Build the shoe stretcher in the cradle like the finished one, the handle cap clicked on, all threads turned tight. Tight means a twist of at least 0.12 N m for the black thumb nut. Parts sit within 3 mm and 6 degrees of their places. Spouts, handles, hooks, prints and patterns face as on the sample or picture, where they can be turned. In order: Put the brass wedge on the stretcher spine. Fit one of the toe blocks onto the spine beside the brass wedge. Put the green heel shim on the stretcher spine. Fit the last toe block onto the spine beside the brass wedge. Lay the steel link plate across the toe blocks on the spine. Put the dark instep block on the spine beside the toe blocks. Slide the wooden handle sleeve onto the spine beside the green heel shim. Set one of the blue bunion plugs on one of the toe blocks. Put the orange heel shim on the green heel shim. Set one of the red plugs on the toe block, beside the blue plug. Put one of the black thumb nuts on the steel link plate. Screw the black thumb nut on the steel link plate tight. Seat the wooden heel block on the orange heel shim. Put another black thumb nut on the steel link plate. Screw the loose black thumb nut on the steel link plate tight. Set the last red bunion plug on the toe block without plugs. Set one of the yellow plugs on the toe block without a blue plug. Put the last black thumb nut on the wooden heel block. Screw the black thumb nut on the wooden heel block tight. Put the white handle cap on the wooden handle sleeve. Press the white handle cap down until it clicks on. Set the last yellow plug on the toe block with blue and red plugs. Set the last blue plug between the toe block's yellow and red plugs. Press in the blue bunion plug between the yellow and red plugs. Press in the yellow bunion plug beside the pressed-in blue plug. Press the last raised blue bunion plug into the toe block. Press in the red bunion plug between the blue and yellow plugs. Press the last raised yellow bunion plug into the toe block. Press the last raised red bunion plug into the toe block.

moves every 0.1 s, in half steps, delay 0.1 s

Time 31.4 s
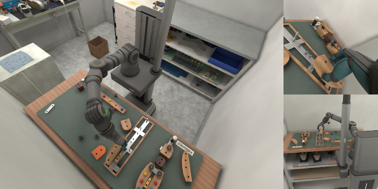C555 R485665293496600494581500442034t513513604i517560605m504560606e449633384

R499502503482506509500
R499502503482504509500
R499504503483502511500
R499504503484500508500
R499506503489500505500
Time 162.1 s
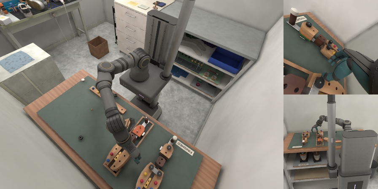C555 R503671284500600500563500423036t515514605i518562605m503563606e461630378

R487486516t506486497
R479490523t503489498
R476494530t501491499
R475502531t499492499
R474508529t498490499
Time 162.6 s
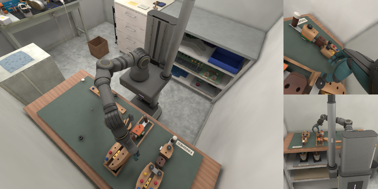C555 R500668287500600500563500422034t517516602i518562605m503563606e459628380

R476510522t500487500e481510519
R480512518t497484501
Rt499481502
hold
Rt497479502
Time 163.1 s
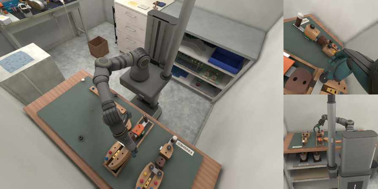C555 R498668290500600499563500422024t516526599i518562605m503563606e456628383

Rt499478503
Rt498478503
Rt500479503
R489510505
R492510503t500478503
